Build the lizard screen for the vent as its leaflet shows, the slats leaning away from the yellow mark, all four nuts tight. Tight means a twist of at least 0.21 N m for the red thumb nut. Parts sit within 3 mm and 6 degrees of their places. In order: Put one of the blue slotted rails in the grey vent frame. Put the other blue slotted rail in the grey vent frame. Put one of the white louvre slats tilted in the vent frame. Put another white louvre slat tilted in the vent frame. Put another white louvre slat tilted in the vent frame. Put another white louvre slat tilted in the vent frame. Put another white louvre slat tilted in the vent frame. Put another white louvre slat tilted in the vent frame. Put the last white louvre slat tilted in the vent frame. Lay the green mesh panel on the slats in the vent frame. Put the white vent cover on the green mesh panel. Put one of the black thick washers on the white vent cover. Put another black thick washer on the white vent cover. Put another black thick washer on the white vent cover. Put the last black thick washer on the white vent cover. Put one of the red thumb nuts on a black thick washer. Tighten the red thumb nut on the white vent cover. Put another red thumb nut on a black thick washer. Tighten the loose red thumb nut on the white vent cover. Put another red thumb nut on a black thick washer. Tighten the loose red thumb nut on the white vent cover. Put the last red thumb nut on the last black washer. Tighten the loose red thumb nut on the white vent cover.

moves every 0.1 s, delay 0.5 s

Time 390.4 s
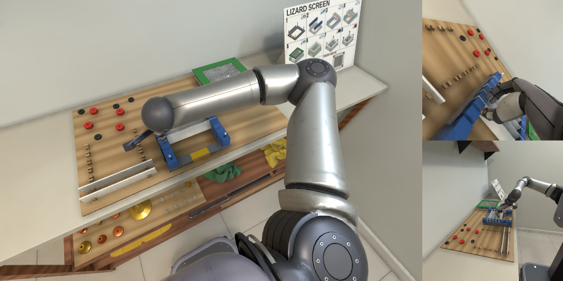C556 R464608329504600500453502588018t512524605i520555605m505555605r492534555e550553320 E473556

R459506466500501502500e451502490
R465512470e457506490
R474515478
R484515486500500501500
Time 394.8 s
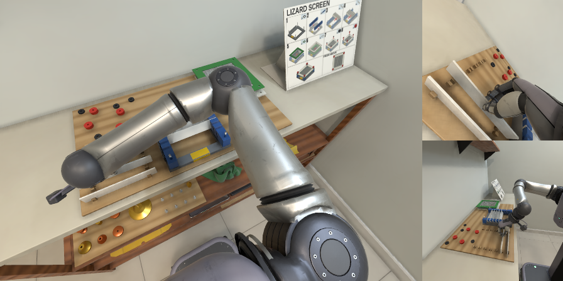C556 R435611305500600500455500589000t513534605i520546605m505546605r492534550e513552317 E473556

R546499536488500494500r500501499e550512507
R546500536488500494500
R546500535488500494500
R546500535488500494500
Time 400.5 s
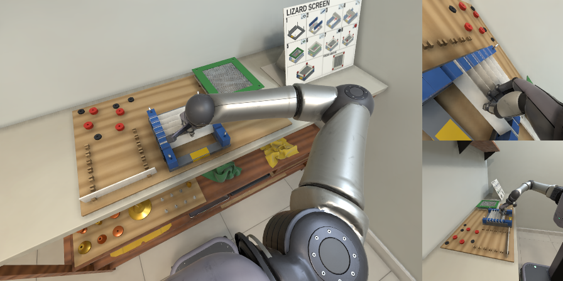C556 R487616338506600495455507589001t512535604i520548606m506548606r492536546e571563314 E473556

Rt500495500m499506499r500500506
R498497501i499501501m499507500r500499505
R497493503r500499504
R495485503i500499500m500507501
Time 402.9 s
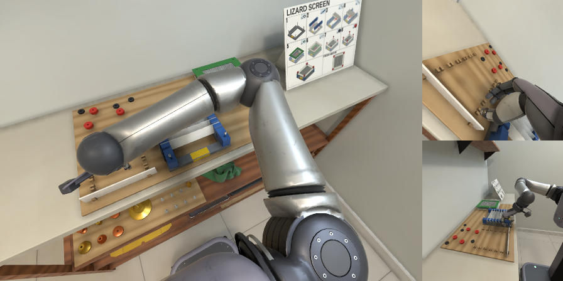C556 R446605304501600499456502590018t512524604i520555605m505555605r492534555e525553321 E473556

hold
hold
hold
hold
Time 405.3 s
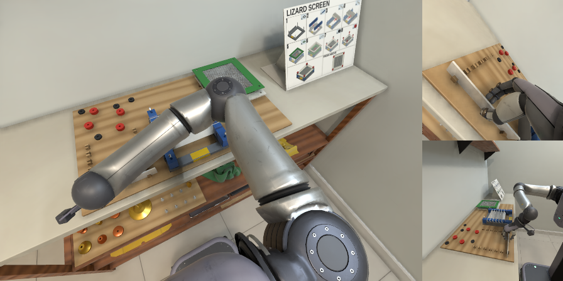C556 R438621297500600500455500589018t512524604i520555605m505555605r492534555e510561318 E473556

Rt500504500i500495500m500495500
Rt500504500i500495500m500495500
Rt500505500i500494500m500494500
Rt500501499i500498499m500499499
Rt501507497i499497498m500497497r500500499
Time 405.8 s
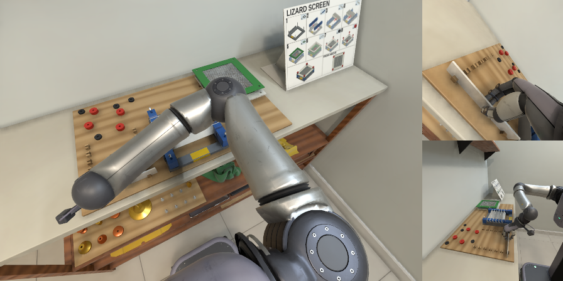C556 R438621297500600500455500589007t512529604i520549605m505549606r492534555e510561318 E473556

Rt501512495i498495497m500495496r500500498
R500499499t502516494i499495497m500494497
R501496499i499496497m500495498r500500498
R501492499r500500498
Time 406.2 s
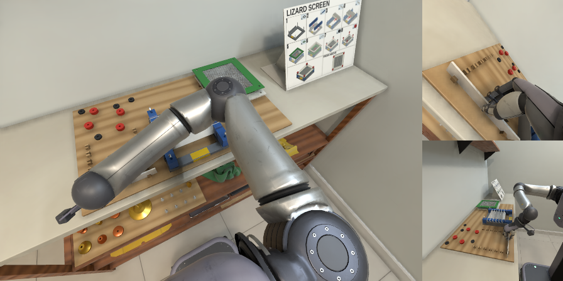C556 R438621297500600500455500589001t512531605i520545606m505545606r492534555e510561318 E473556

R500481499t502514495i498494497r500500498
R500469499t501513495i498494497r500500498
R502457501499500500500e508480499
R506451504498500499500i499493497m499494497r500500498e513479500
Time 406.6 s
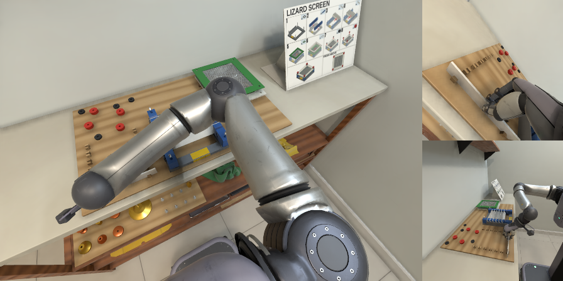C556 R438621297500600500455500589000t512532604i520543606m506544604r492534553e511561318 E473556

R517458514495500497500e526485505
R529469524493500496500r500500498e540491509
R538483532490500495500e549499511
R543492536489500495500e556505511
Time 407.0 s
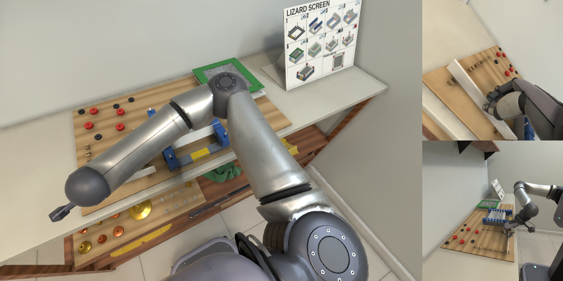C556 R438615297500600500455500589000t513533604i519545605m506545605r492534551e511558318 E473556

R544497537488500494500r500501499e555508508
R545499537488500494500e554510505
R545499537488500494500e551509501
R545500537488500494500e548510499
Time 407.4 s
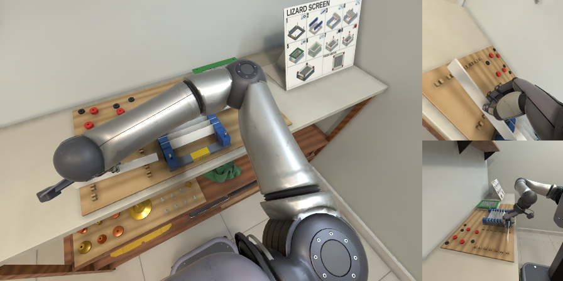C556 R446602304504600493455508589000t513533604i520545605m506545605r492534549e523553320 E473556

R545500537488500494500r500501499
R545500538489500493500
R544500538489500493500
R544501537489500494500e530506493
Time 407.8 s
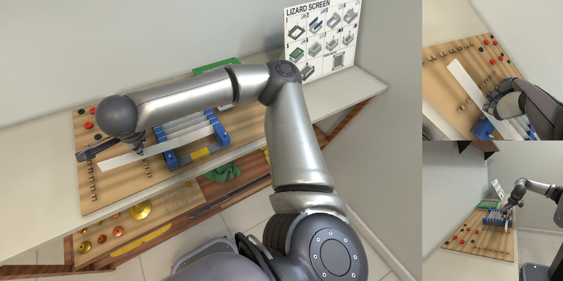C556 R458601314509598482456520587000t513533604i520545605m506545605r492535548e536555322 E473556

R540505534489500495500e525509494
R535510529491500495500e520510495
R523514519494500496500e513510497
R512515509
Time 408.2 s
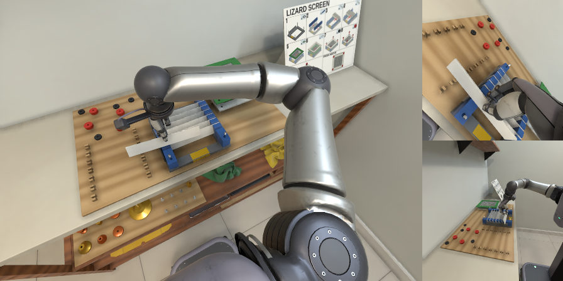C556 R472601325515594469458534584000t513533604i520545605m506545605r492536547e550558321 E473556

R504511503
Rt502512496
hold
hold
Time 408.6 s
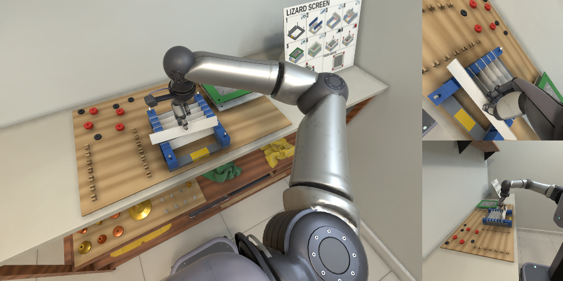C556 R485603336520589459460546579000t513533604i520545605m506545605r492536547e559560319 E473556

hold
hold
hold
R499499498
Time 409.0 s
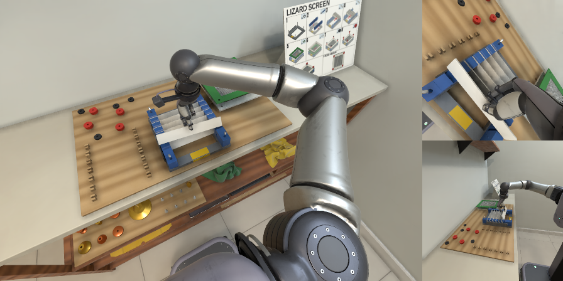C556 R487606337522588457461548578000t513533604i520545605m506545605r492536547e560562319 E473556

hold
hold
R499499498
hold
hold
R500503498503498498500
R500506497505495496500
R500506497505495496500
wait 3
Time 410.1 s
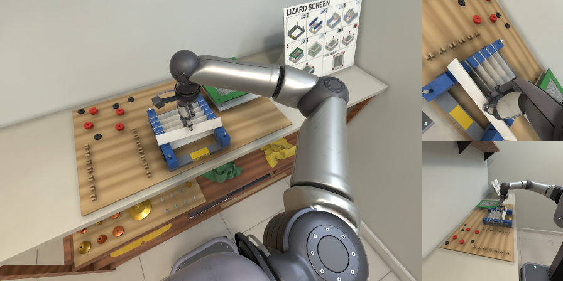C556 R487606337522588457461548578000t513533604i520545605m506545605r492536547e560562319 E473556

hold
R501502499500500499500
R501505498
R502507497
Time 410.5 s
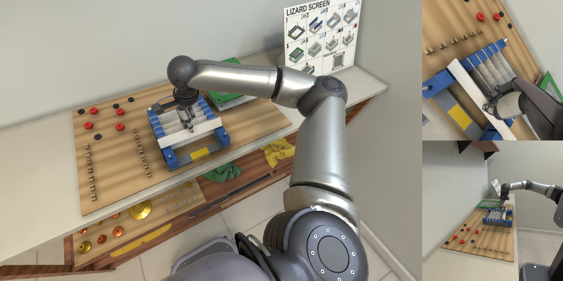C556 R487608337527589462459546579000t513533604i520545605m506545605r492536547e560561319 E473556

R501507496
R501505497
hold
hold
hold
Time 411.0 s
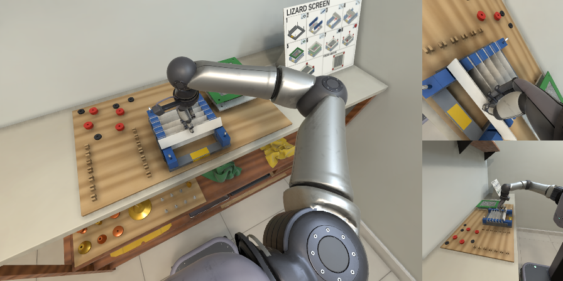C556 R488609337528589463459546579000t513533604i520545605m506545605r492536547e560562319 E473556

hold
R500500498502499501500
R500501497505499502500
R501502495508500504500
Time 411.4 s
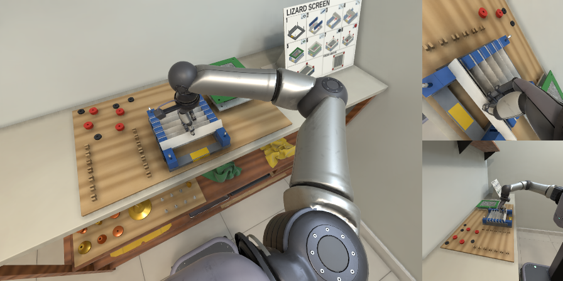C556 R488611336528588462459546579000t513533604i520545605m506545605r492536547e560562319 E473556

R501503494511500505500
R501504494513500507500
R501504494514500507500
R502504494515500507500
R502504494515500507500
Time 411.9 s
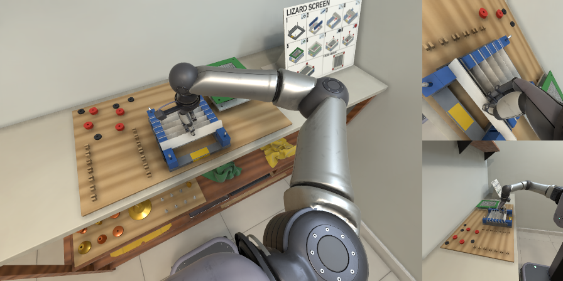C556 R488611336527589464458545579000t513533604i520545605m506545605r492536547e561562319 E473556

R502505494515500507500
R502506493514500507500e515509493
R502506494512500506500
R501505495509500505500
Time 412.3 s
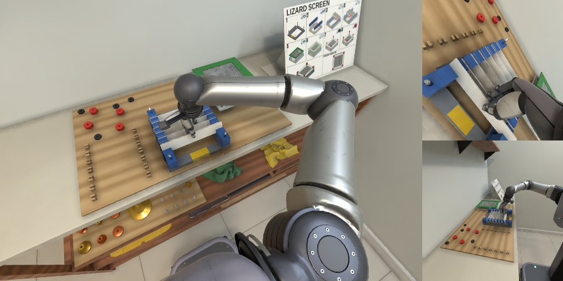C556 R489613335521595476456531584000t513533604i520545605m506545605r492536547e565563317 E473556

hold
R500502498
hold
R500500499501500500500
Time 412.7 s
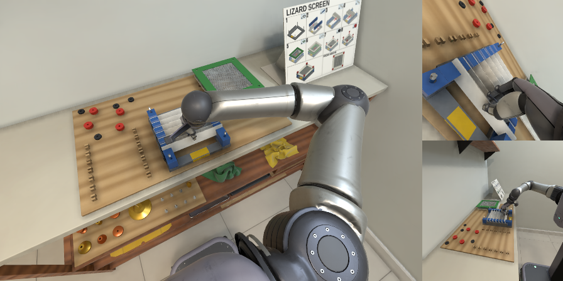C556 R489615334514599492454514588000t513533604i520545605m506545605r492536547e570564315 E473556

hold
hold
R500500498t502508497i499494498m499494497
R500500497t501503499i499498499m500498499
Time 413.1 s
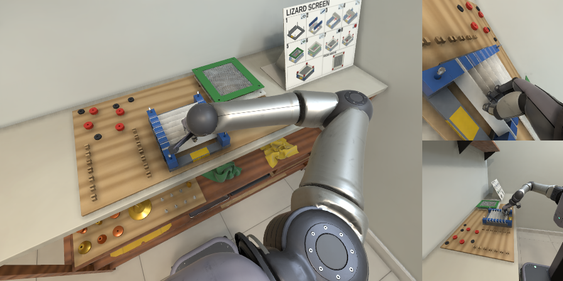C556 R490616333510600499454505589000t513534604i520545605m506546606r492536547e572566314 E473556

Rt500499500i500501500m500501500
Rt500497500i500502500m500502500
R500499498t500496500i500503499m500503499
Rt500495500i500503499m500504499
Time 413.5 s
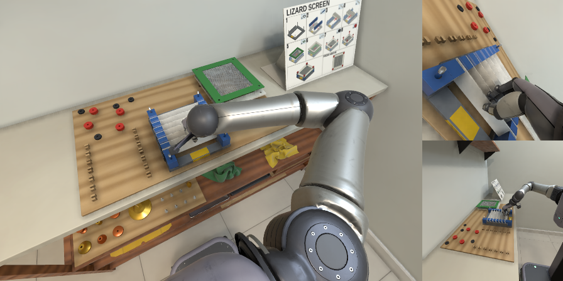C556 R490616333510600500454504589000t513534604i520546606m506546606r492536547e573566314 E473556

Rt500496500i500505499m500506499r500499504
Rt500497501i499504500
Rt500498501i499502500m499505500r500500505
Rr500499505
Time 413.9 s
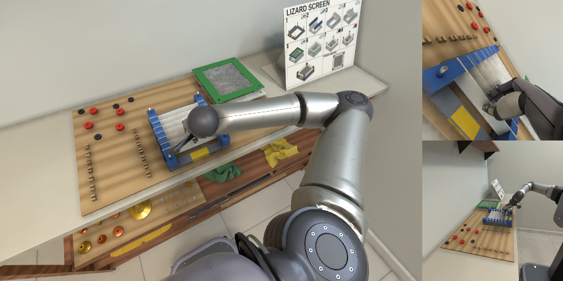C556 R490616332510600500454504589004t513531604i521549606m506549606r492536547e573566314 E473556

R498498501t500499500i500499500m499505501
R497494504r500499503
R496486506
R496473506
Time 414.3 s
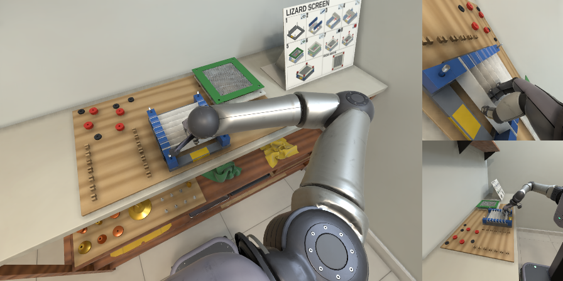C556 R490616332510600500454504589012t513527604i520553605m506551605r492535550e573566314 E473556

R497462503m501500500
R499453501m501498500
R500451499m500497500
R500463499m500498500
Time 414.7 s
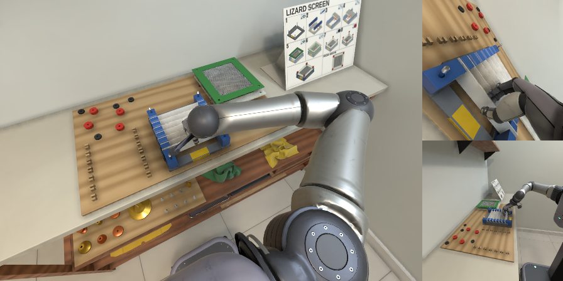C556 R490615332510600500454504589014t513526605i520553605m505553605r492534555e573566314 E473556

Re499496500
hold
hold
hold
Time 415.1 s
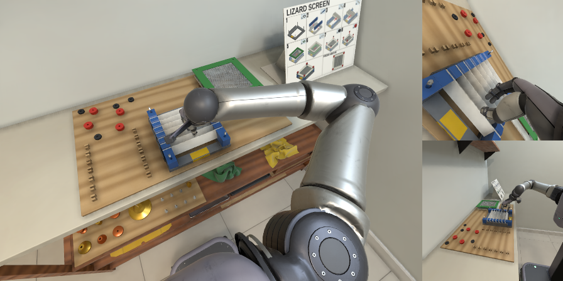C556 R489604334510600500454504589014t513526604i520552605m505554605r492534555e572562314 E473556

hold
hold
B494494500
B485484500
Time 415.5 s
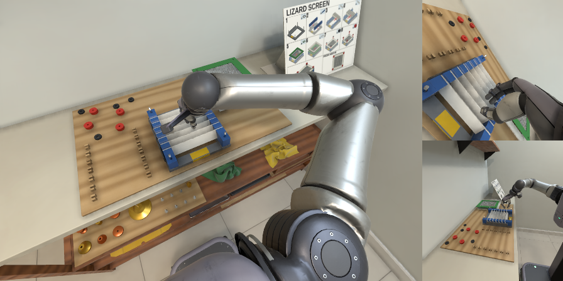C556 R489597334510600500454504589014t513526604i520552605m505553605r492534555e572559313 E473556

B474474500
R505498497 B466465500
B460459500
B458457500
B460459500
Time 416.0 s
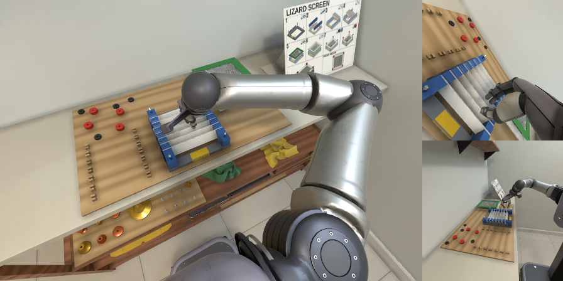C556 R490597333510599500454505589014t513526604i520552605m505553605r492534555e573560313 E473556

B465464500
B472471500
B481481500
hold
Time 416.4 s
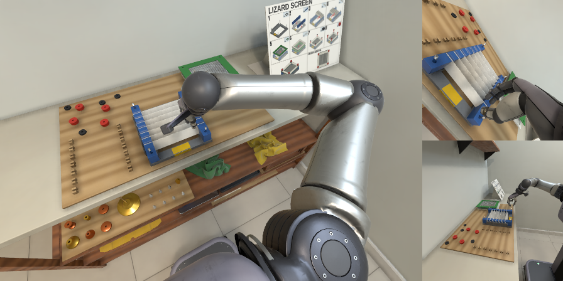C556 R490597333510600500454504589014t513526604i520552605m505553605r492534555e572560313 E473556

hold
hold
hold
hold
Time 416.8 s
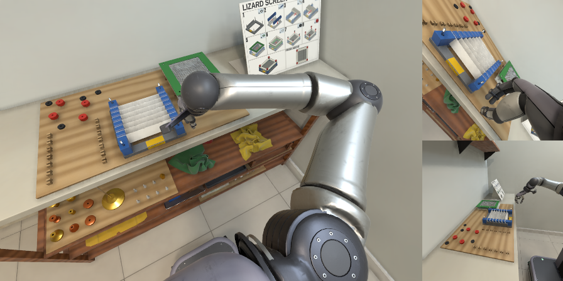C556 R489597334509600500454504589014t513526604i520552605m505553605r492534555e570560314 E473556

hold
hold
hold
hold
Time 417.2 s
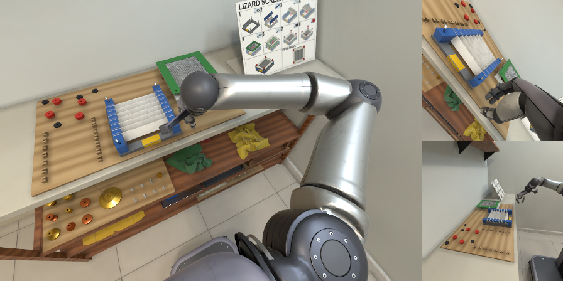C556 R489597333510599500454504589014t513526604i520552605m505553605r492534555e572559313 E473556

hold
hold
R498500498499499500500
R496503494496498501500
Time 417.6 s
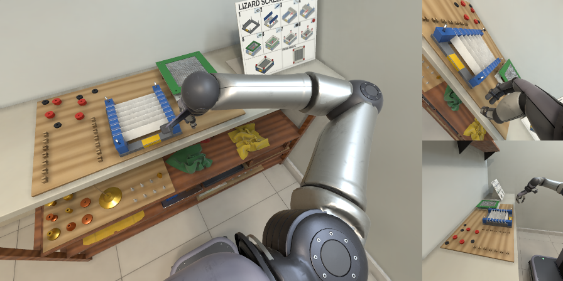C556 R489597334510600500454504589014t513526604i520552605m505553605r492534555e572560313 E473556

R492506488491496502500
R487509481485494504500e497498501
R482510473479492506500e496495501
R477508466473492509500e497493501
R472504460468492512500e495494502
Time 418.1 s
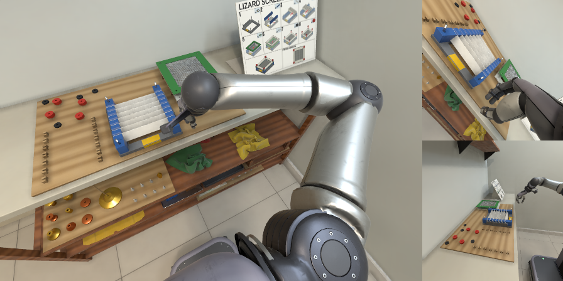C556 R489597333510600500453505588014t513526604i520552605m505553605r492534555e572560313 E473556

R468498457464493516500e494494502
R465490457461496520500e493495502
R461479460459499523500e494494502
R458469467458504525500e494493502
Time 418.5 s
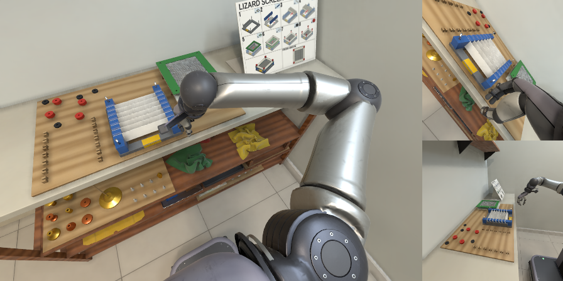C556 R485600327506598484447517583014t513526604i520552605m505553605r492534555e571559314 E473556

R456459479458509527500e493492502
R456453493459515528500e494491501
R457450508461521527500e494492501
R460450523463525525500e494492501
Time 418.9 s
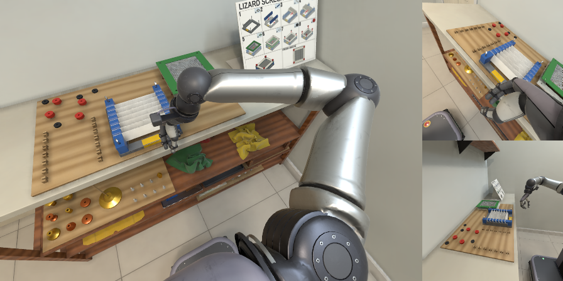C556 R473598311490581443436539566014t513526604i520552605m505553605r492534555e569557315 E473556

R465454535467528523500e494493501
R470459544470529520500e494494501
R477467548474529516500e496494500
R483474548478527512500e496494500
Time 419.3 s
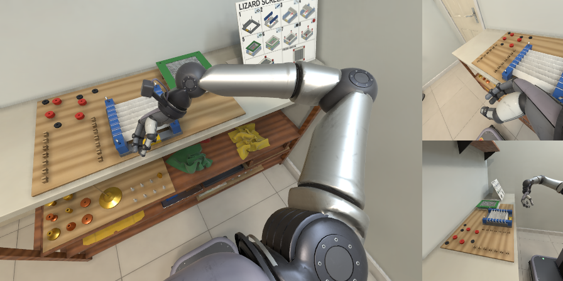C556 R459584305463542417431546555014t513526604i520552605m505553605r492534555e566554315 E473556

R489481544482524509500e496495500
R493487537486520507500e497496500
R496492529490515505500
R498495518493510503500
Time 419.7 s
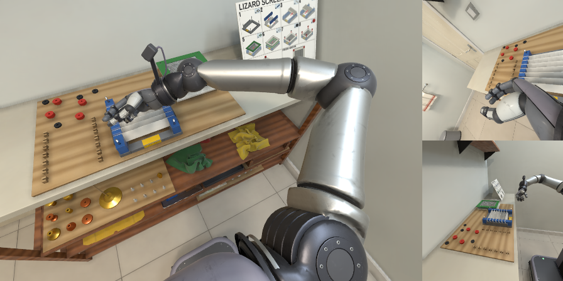C556 R449570316436506423435550558014t513526604i520552605m505553605r492534555e565552316 E473556

hold
hold
hold
R499499499
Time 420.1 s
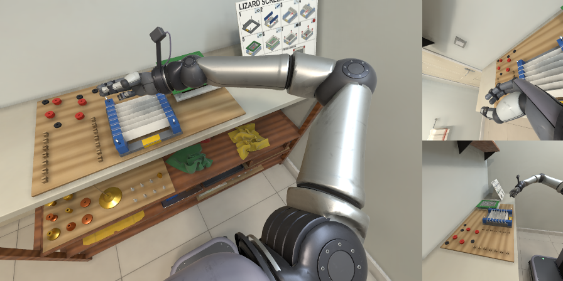C556 R445563330420485442445556562014t513526604i520552605m505553605r492534555e563550316 E473556

hold
hold
hold
R499499502499502500500
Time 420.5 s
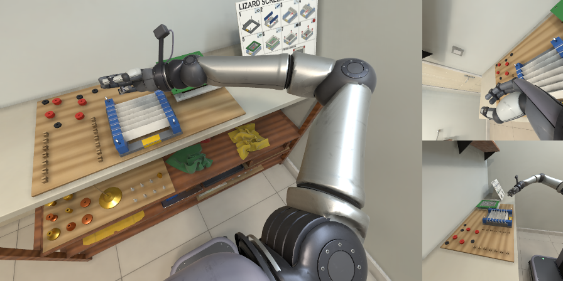C556 R444562334416481449448558563014t513526604i520552605m505553605r492534555e563550316 E473556

R499498509497505501500
R499497520494510502500
R500496532490516502500e496495500
R503497545486522503500e497493499
R508499557483529503500
R515505567479534502500
R523512574476539500500e495492499
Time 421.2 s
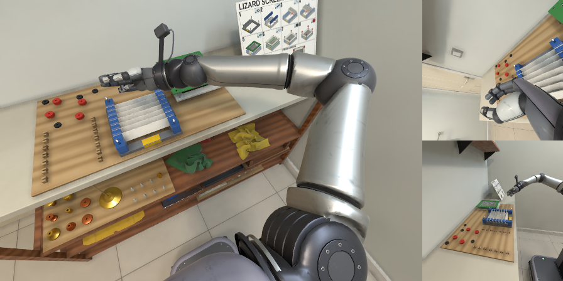C556 R444562336415480452450558564014t513526604i520552605m505553605r492534555e563550316 E473556

R533520577473542497500e494491499
R543529575471545494500e494490499
R552538568468545492500e494490499
R559544557466545490500e493490499
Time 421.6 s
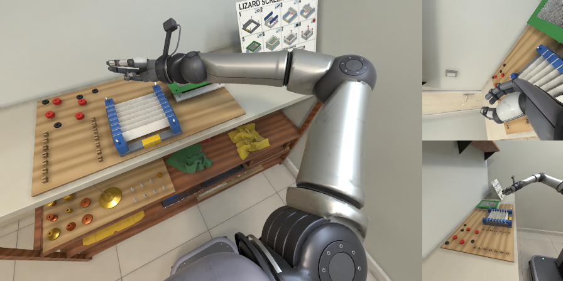C556 R445561351407471477463567565014t513526604i520552605m505553605r492534555e562549316 E473556

R563548543464543489500
R564548528463539488500
R561545513463535488500e494490498
R555540500463530489500e494491498
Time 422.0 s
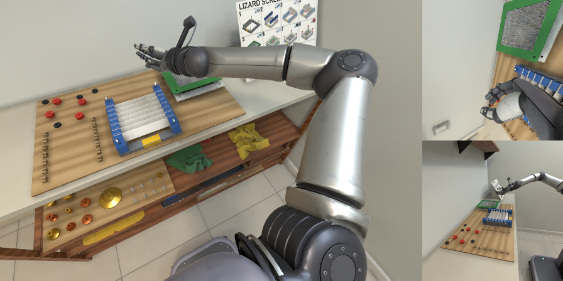C556 R458569380409477535497587549014t513526604i520552605m505553605r492534555e560545315 E473556

R547534490465526491500e493490498
R539527484468521493500e495492498
R530520481472517495500e496493498
R522514482477513496500e497495498
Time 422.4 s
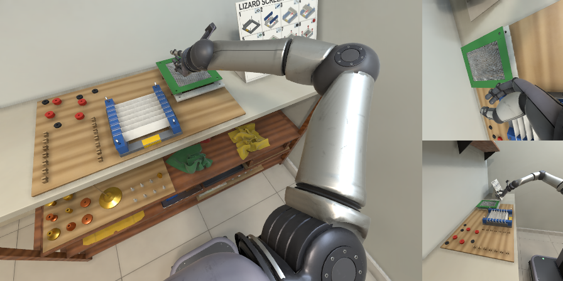C556 R476584393430504571519597514014t513526604i520552605m505553605r492534555e559543315 E473556

R514509485483509498500e497497499
R508505490
R503502494495502499500
R501500497
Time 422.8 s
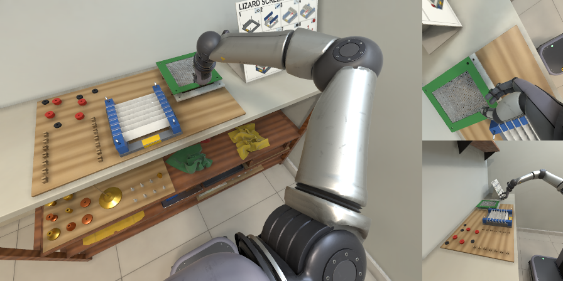C556 R492596391453538579526592471014t513526604i520552605m505553605r492534555e557541314 E473556

hold
hold
R497512504t500499500i500501500
R494526510
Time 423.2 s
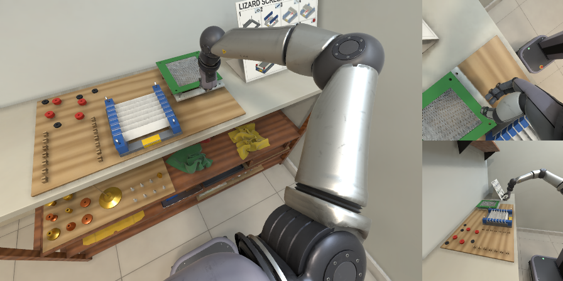C556 R497600387462554575524584452014t513526604i520552605m505553605r492534555e556539314 E473556

R492537514
R491540515
R493529511
hold
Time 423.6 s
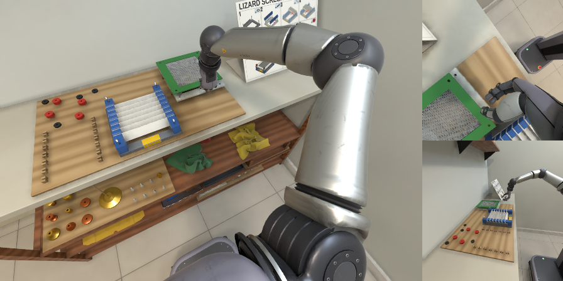C556 R497600387462554575525584452014t513526604i520552605m505553605r492534555e556539314 E473556

R498505501
hold
hold
R499501500
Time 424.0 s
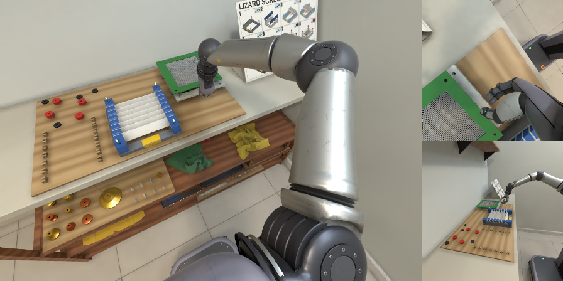C556 R495612391462555575525584451015t513525604i520553605m505553605r492534555e551545317 E473556

R498503502
R497506504500501500500
R496508506
R495507508
R495506509
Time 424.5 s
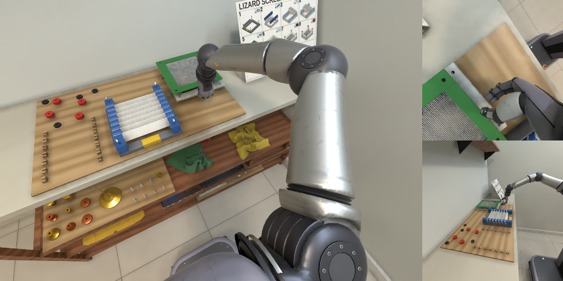C556 R495613392462554575525584452015t513525604i520553605m505553605r492534555e550546318 E473556

R495503509
R495501509
R495500508
R494499508
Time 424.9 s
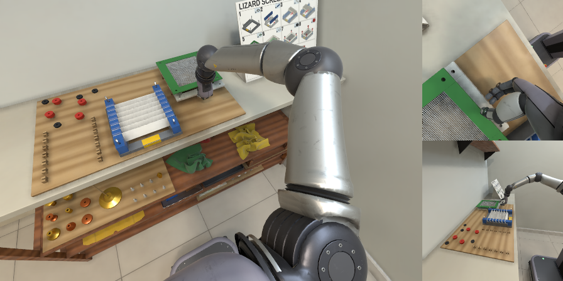C556 R494615394462554575525584451015t513525604i520553605m505553605r492534555e547548319 E473556

R495499508
R495498509
R495499507
R496499505
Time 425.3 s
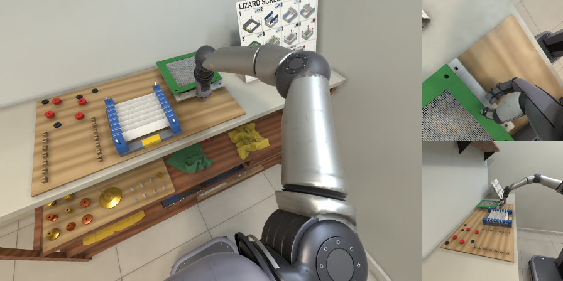C556 R493617397463555575525584451015t513525604i520553605m505553605r492534555e545550320 E473556

hold
hold
hold
hold
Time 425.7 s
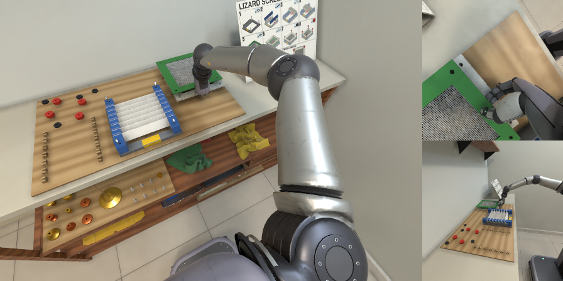C556 R491617400462555575525584451015t513525604i520553605m505553605r492534555e541552321 E473556

Rt500505500i500496500m500495500
hold
Rt500505500i500496500m500495500
Rt500505500i500496500m500495500
Rt500505500i500496500m500499500
